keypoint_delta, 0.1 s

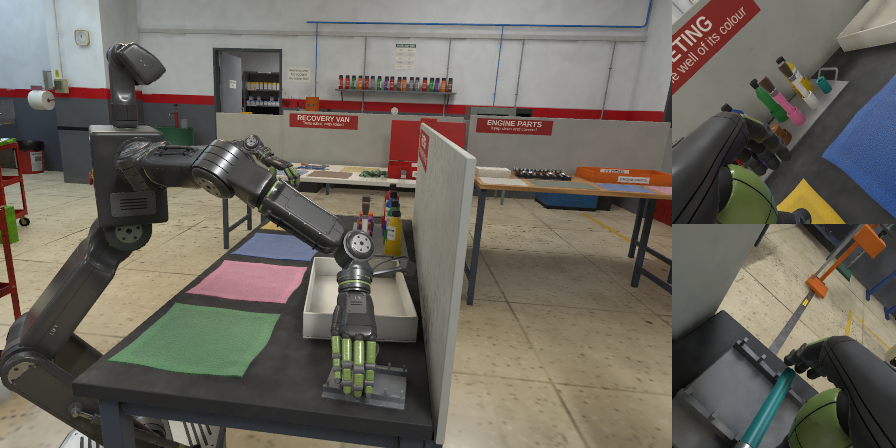R 62 452 701, 1 100 -9, 0 -9 -100, 96, tips 15 -12 123, 21 105 124, 4 106 125, -13 107 122, -28 104 102. L -179 314 1682, 27 95 -15, -83 31 46, 48, tips 15 -15 125, 21 -79 125, 4 -78 125, -12 -79 121, -28 -81 109. Base. Camera 481, 1 25 97, 100 -4 0

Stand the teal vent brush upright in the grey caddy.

R500506500500499500500499500t500500500i500500500m500499499r500500500l500501500 L500507500505498498497501502t500500500i500499500m500500500r500499501l500500500 B500500500
